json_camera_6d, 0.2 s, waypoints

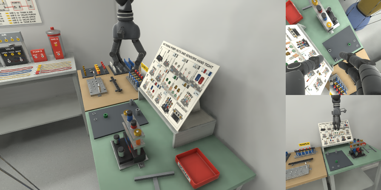R -66 -134 722, 0 85 53, -97 -13 21, 43, tips 0 -39 177, 15 26 178, -15 26 178. Camera 1435, -2 -85 -53
{"arm": {"position": [-0.066, -0.134, 0.722], "rotation": [-0.243, 0.511, -0.825, -0.970, -0.130, 0.205], "gripper": 0.043, "thumb": [0.000, -0.039, 0.177], "index": [0.015, 0.026, 0.178], "middle": [-0.015, 0.026, 0.178]}}

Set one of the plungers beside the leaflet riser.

{"arm": {"position": [-0.066, -0.115, 0.711], "rotation": [-0.236, 0.510, -0.827, -0.972, -0.126, 0.199], "gripper": 0.030, "thumb": [0.000, -0.027, 0.177], "index": [0.015, 0.024, 0.178], "middle": [-0.015, 0.024, 0.178]}}
